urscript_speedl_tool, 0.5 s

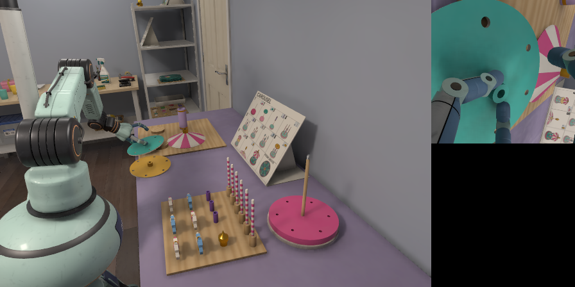R -411 571 1315, 64 64 43, 75 -63 -18, 56, tips 0 -8 147, 52 30 147, -35 21 147. Base. Camera 616, -2 42 91, 100 5 0

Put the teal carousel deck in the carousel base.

speedl(in_tool([0.000, 0.001, 0.001, 0.00, 0.00, 0.00]), a=5)
rq_move(159)
set_thumb([0.000, 0.000, 0.000])
set_index([0.000, 0.000, 0.000])
set_middle([0.007, -0.004, 0.002])
set_base([0.000, 0.000, 0.000])
